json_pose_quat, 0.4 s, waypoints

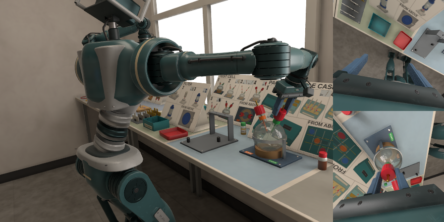R 452 -403 191, 8 41 -91, -93 35 8, 36. L 360 259 379, 0 0 -100, 7 -100 0, 110. Base. Camera -471 -842 448, 63 74 -23, 75 -66 -9
{"right": {"position": [0.452, -0.403, 0.191], "rotation": [0.151, -0.550, 0.807, 0.153], "gripper": 0.036}, "left": {"position": [0.360, 0.259, 0.379], "rotation": [0.002, -0.999, -0.037, -0.001], "gripper": 0.110}, "base": [0.000, 0.000, 0.000]}

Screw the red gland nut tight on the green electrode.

{"right": {"position": [0.451, -0.405, 0.190], "rotation": [0.148, -0.538, 0.815, 0.156], "gripper": 0.048}, "left": {"position": [0.359, 0.258, 0.379]}, "base": [-0.001, 0.000, 0.000]}
